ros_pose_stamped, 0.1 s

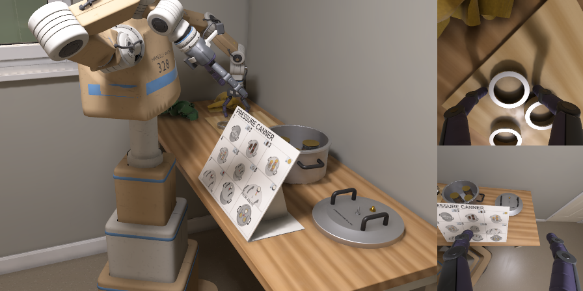R 344 -337 466, 62 26 -74, 47 -88 9, 126, tips 0 -74 146, 0 74 147. L 252 649 27, -1 0 -100, 98 -18 -1, 80, tips 0 48 146, 0 -48 147. Base. Camera 478 -1450 801, -13 91 -40, 99 15 1
right_pose: {position: {x: 0.3444, y: -0.3373, z: 0.4665}, orientation: {x: -0.901, y: -0.244, z: -0.355, w: 0.048}}
right_gripper: {position: 0.1261}
right_thumb: {thumb_x: 0.0000, thumb_y: -0.0744, thumb_z: 0.1461}
right_index: {index_x: 0.0000, index_y: 0.0736, index_z: 0.1467}
left_pose: {position: {x: 0.2524, y: 0.6488, z: 0.0275}, orientation: {x: -0.770, y: -0.638, z: 0.002, w: 0.003}}
left_gripper: {position: 0.0799}
left_thumb: {thumb_x: 0.0000, thumb_y: 0.0484, thumb_z: 0.1463}
left_index: {index_x: 0.0000, index_y: -0.0481, index_z: 0.1467}
base: {forward: 0.0000, left: 0.0000, turn_left: 0.000}

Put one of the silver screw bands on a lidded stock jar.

right_pose: {position: {x: 0.3442, y: -0.3373, z: 0.4665}, orientation: {x: -0.901, y: -0.244, z: -0.355, w: 0.048}}
left_pose: {position: {x: 0.2521, y: 0.6510, z: 0.0278}, orientation: {x: -0.770, y: -0.638, z: 0.002, w: 0.003}}
left_gripper: {position: 0.0514}
left_thumb: {thumb_x: 0.0000, thumb_y: 0.0373, thumb_z: 0.1463}
left_index: {index_x: 0.0000, index_y: -0.0368, index_z: 0.1467}
